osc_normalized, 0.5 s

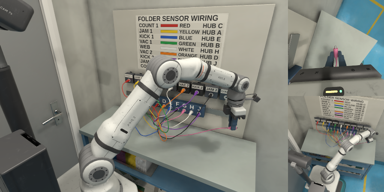R 595 -348 158, 4 -5 -100, -80 -59 0, 13. Base. Camera -228 -434 671, 73 53 -43, 58 -82 -3

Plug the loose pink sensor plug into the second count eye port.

[0.064, 0.124, 0.319, -0.003, -0.006, 0.581, 1.00, 0.000, 0.000, 0.000]
